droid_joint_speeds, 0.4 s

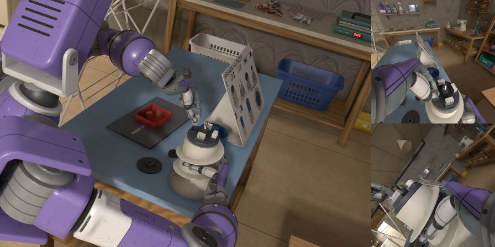R joints 93 25 -97 71 -141 -31 -65, 570 104 116, -25 97 -1, 96 25 10, 96, tips 14 -15 122, 21 105 124, 4 101 127, -12 117 115. L joints 124 51 -85 126 52 -93 130, 539 141 244, 36 -35 -86, -69 -72 0, 9, tips 15 -31 124, 15 -64 125, 6 -45 63, -10 -42 56. Torso joints 399. Base. Camera 37 -702 807, 42 75 -52, 91 -39 17

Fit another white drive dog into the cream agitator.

[0.00, 0.00, 0.00, 0.00, 0.00, 0.00, 0.00, 0.08, 0.000, 0.000, 0.000, 0.000, 0.000, 0.000, 0.000, 0.000, 0.000, 0.000, 0.000, 0.000, -0.06, -0.01, -0.03, 0.01, -0.07, 0.02, 0.03, 1.00, 0.000, 0.000, 0.000, 0.000, 0.000, 0.000, 0.000, 0.000, 0.000, 0.000, 0.000, 0.000, 0.000, 0.000, 0.000, 0.000]
